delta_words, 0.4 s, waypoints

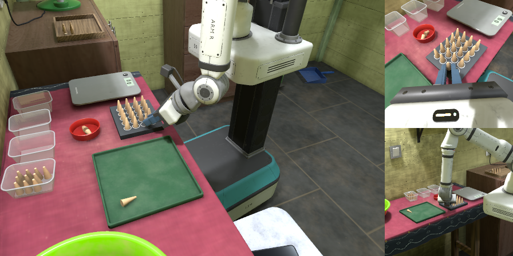R -101 467 621, -70 66 27, 35 0 94, 11. Base. Camera 506, 2 62 78, 100 -4 0

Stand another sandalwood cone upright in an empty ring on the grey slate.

R left 9 down 6 away 3 tipaway 0 close 2 B500500500
